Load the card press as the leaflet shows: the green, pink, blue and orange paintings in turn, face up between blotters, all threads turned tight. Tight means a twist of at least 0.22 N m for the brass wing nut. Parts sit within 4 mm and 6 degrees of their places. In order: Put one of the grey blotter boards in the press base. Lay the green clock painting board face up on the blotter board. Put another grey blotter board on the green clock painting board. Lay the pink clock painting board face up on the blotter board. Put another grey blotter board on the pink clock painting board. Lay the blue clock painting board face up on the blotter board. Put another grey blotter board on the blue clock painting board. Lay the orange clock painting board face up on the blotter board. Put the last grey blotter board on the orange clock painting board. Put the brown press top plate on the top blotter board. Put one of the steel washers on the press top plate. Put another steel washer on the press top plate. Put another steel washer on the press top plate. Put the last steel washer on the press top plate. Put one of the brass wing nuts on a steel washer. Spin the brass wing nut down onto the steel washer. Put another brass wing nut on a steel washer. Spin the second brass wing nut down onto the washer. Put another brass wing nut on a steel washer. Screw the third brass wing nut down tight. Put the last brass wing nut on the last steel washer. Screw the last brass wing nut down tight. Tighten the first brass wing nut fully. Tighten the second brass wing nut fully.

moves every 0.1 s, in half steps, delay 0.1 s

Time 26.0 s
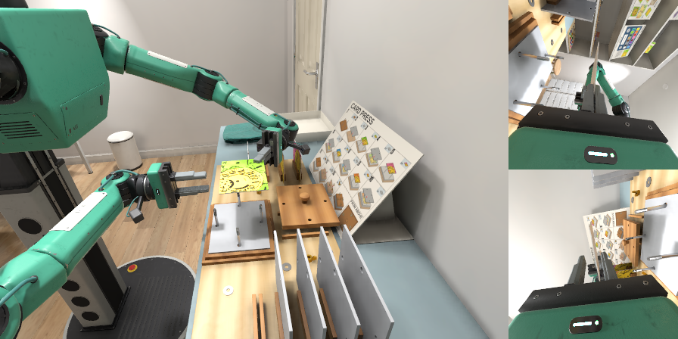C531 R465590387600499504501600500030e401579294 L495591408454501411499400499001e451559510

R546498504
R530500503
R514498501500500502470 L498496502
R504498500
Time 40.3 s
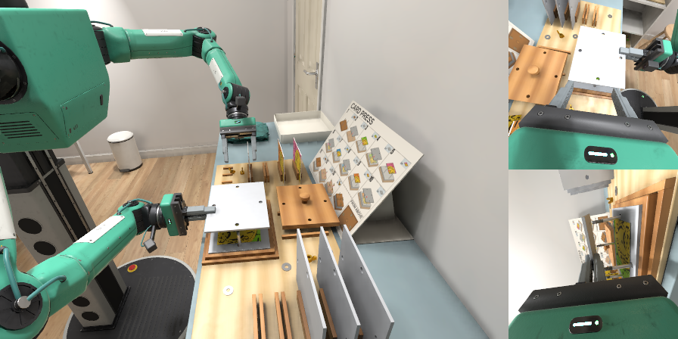C531 R466614386600501504499600500004e406580298 L482598426503572431400500496075e446525543

hold
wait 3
R500498498
hold
R498498500
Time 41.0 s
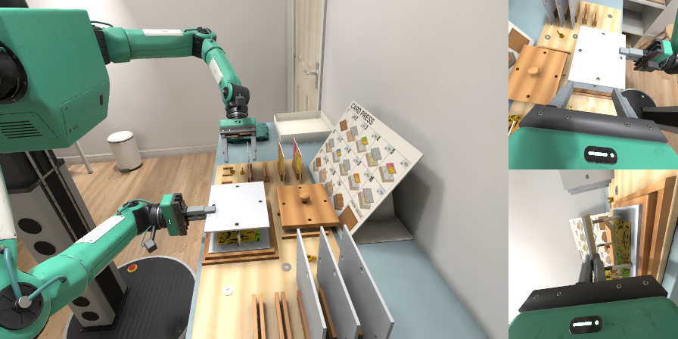C531 R466614386600500504500600500004e406580298 L482598426503572431400500496075e446525543

hold
hold
L505498511500500500460
L518496522498500500460
R498500502 L536494540494500499460
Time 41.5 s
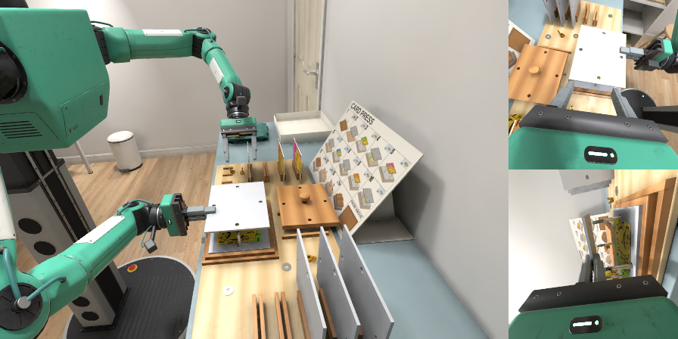C531 R466614386600500504500600500004e406581298 L484598428503572430400500496051e445526545

R498502502 L553492557490500499479
R496504502 L569492575488500499500
R496504502 L578490584488500499500
R498506502 L582490586486500499500
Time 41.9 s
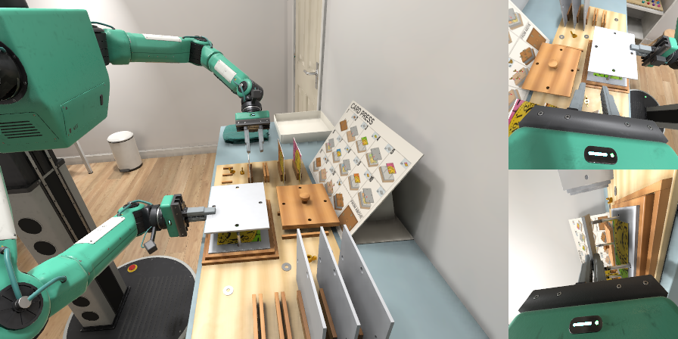C531 R466615386600500504500600500004e406581298 L496597440503567426400500496030e440533550

R498508500 L582490586486500499500
R498506500 L582490586486498499500
R498504500 L582490586488498499500
R498504500 L578492586488500499500
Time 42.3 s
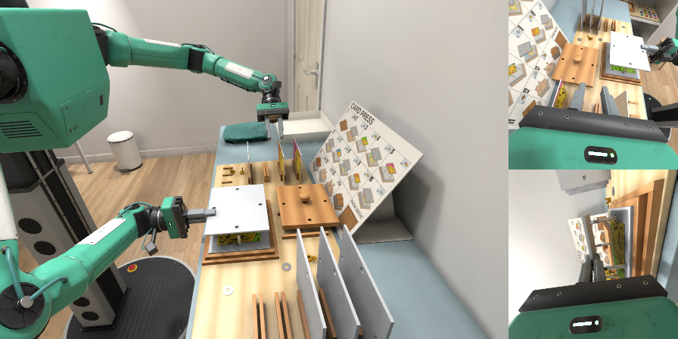C531 R466617386600500504500600500004e406582299 L514595459504559420400501496030e436541553

L574496585488500499500e521516468
L560516584490500499500e522518464
L545532581492498499500
L523550573
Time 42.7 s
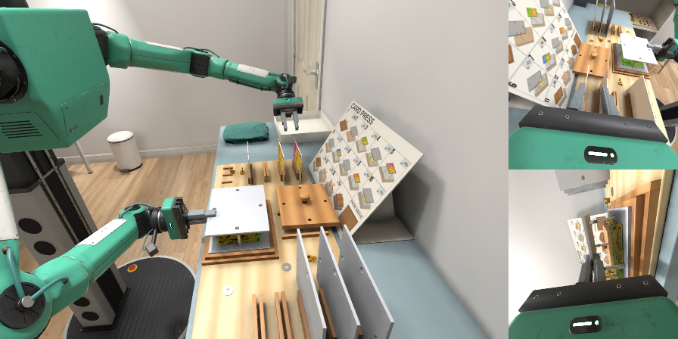C531 R466617386600500504500600500004e406582299 L529598479503552415400500496030e439546546

L506554561
L498544542
L498528526
L497514512
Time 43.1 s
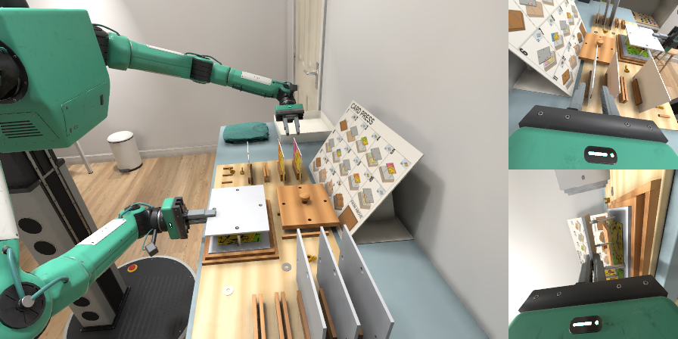C531 R466617386600500504500600500004e406582299 L531607489504551414400500496030e439550543

hold
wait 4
L498496498
hold
hold
